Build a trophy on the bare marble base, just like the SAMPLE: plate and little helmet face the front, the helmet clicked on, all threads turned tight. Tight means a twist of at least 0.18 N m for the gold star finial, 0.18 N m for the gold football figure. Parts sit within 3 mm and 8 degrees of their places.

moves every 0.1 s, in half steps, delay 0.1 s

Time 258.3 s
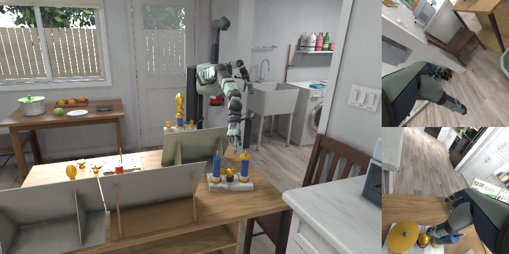C520 R555620517522597489456499410048t513498604i513581605m505537562r492534555e538546609 L624615797500600500462500592081t513510603i518411604m503410605r489410602e557570845

B476469487
B470462485
B466457483
B462453481
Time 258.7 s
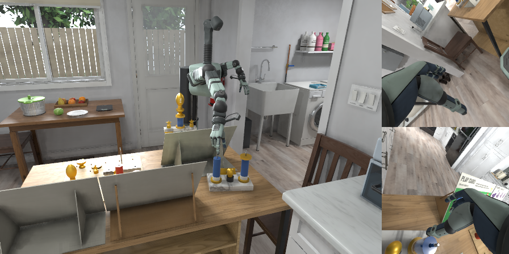C520 R532620510522597488453499412048t513498604i513581605m505537562r492534555e519546602 L611614787500600501465500594081t513510603i518411604m503410605r489410602e546570838

B460450479
B457447478
B456445478
B454444477
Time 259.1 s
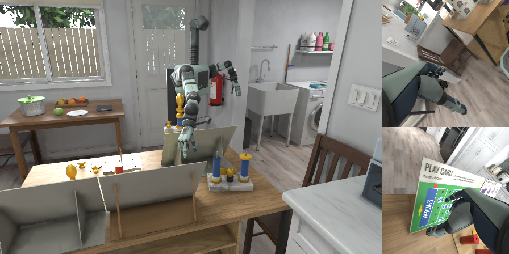C520 R494621499521597487448500415048t513498604i513581605m505537562r492534555e487546592 L590614772500600501471500596081t513510603i518411604m503410605r489410602e528570826

B454443477
B455445477
B457447478
B460450479
